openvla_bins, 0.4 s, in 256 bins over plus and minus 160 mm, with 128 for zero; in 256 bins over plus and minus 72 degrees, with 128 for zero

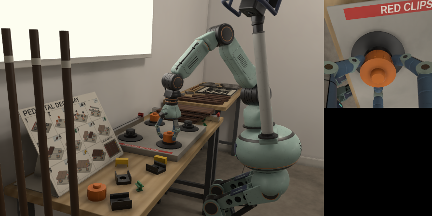R 35 128 1381, -5 98 21, -53 -20 82, 52, tips 0 -34 146, 30 17 146, -29 17 146. Base. Camera 499, 5 -97 -22

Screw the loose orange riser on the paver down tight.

127 128 128 124 214 146 66 128 128 128 128 128 128 128 128 128 128 128 128
